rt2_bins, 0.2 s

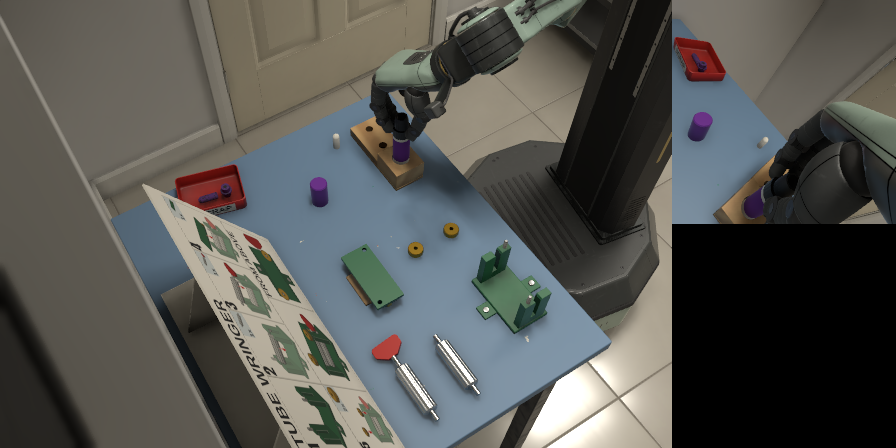R 542 148 124, 0 1 -100, 46 -89 -1, 19, tips 20 35 148, 31 72 150, 8 74 149, -13 52 67. Base. Camera 900 869 1036, -17 -53 -83, -93 37 -4

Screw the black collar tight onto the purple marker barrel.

0 128 129 128 128 128 189 246 127 125 129 128 129 128 128 129 129 128 128 128 128 128 128
